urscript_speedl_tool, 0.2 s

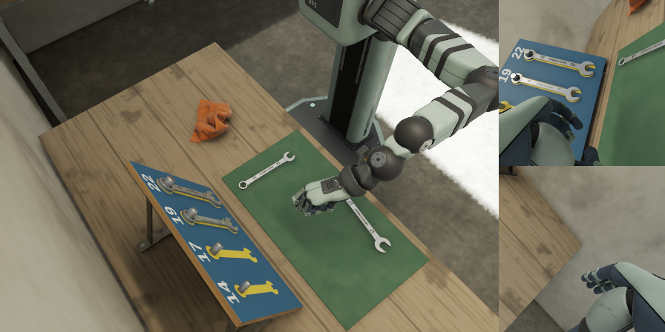R -251 688 962, 0 100 0, -81 0 -58, 81, tips 13 -10 103, 18 89 104, 3 90 105, -11 90 102. L 98 838 396, -20 96 -20, 98 21 3, 16, tips 14 -19 90, 14 -59 92, 5 -37 63, -9 -34 56. Base. Camera 918, -4 85 52, 100 4 0

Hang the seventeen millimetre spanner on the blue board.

speedl(in_tool([0.000, 0.000, 0.000, 0.00, 0.00, 0.00]), a=5) # right
rq_move(0) # right
set_thumb([0.000, 0.000, 0.000]) # right
set_index([0.000, 0.000, 0.000]) # right
set_middle([0.000, 0.000, 0.000]) # right
set_ring([0.000, 0.000, 0.000]) # right
speedl(in_tool([0.003, 0.180, 0.017, -0.61, 0.38, -0.85]), a=5) # left
rq_move(204) # left
set_thumb([0.000, 0.000, 0.000]) # left
set_index([0.000, 0.000, 0.000]) # left
set_middle([0.000, 0.000, 0.000]) # left
set_ring([0.000, 0.000, 0.000]) # left
set_base([0.000, 0.000, 0.00])
